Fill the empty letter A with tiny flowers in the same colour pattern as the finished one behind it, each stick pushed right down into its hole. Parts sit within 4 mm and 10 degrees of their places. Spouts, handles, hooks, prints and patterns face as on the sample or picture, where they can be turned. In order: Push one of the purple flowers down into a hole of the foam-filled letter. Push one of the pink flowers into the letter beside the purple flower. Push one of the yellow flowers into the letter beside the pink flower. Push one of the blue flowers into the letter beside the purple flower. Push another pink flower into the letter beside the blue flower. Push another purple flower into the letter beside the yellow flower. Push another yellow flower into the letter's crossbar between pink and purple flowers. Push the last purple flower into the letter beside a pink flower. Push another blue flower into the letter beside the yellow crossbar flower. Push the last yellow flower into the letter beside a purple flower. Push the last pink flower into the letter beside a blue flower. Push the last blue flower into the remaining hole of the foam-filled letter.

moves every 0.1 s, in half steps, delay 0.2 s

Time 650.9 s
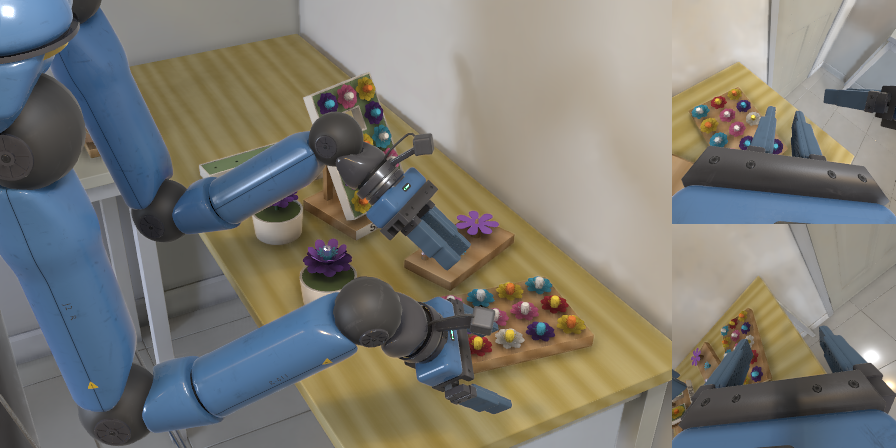C533 R544696459570565530504538408094e430690441 L537682498570558459450500413025e428687541

Re504522500 L500510500e506520499
R500502500 L500502500
hold
hold
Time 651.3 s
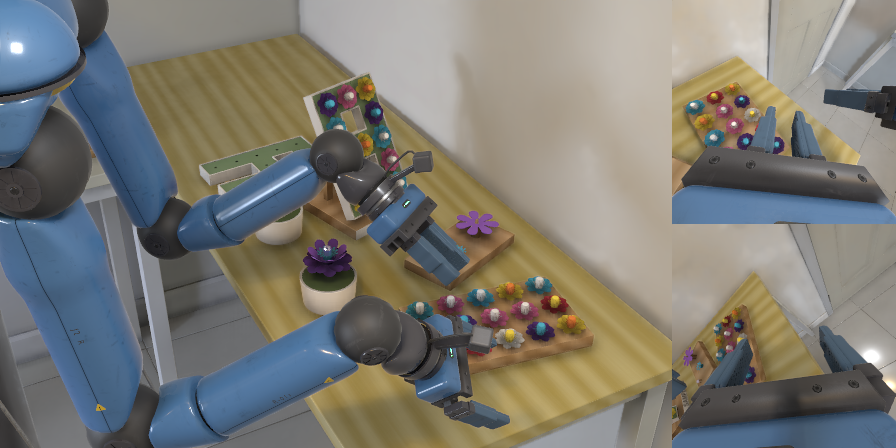C533 R544699459570565530504538408094e431695441 L537685498571558459450500413025e430692540

hold
L500502500
L500508500
L498516499
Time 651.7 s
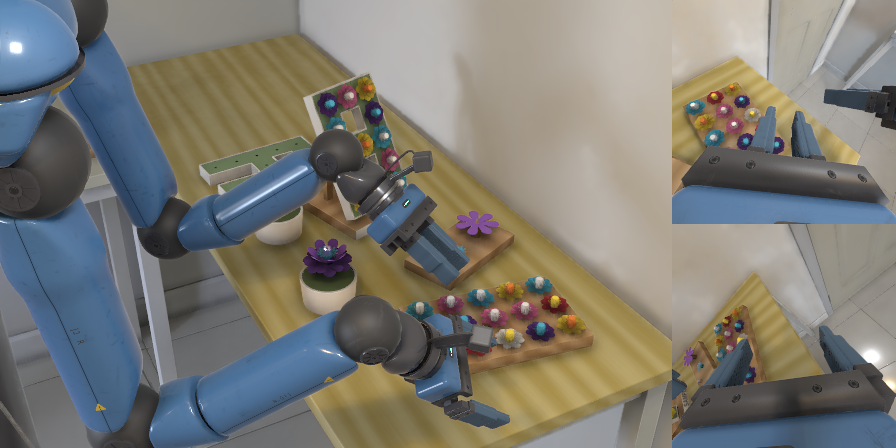C533 R544699459570565530504538408094e431695441 L537685498571558459450500413025e429692540

L498530499500502500500
L498542499502502501500
L499556497501502503500
L499566497501504503500
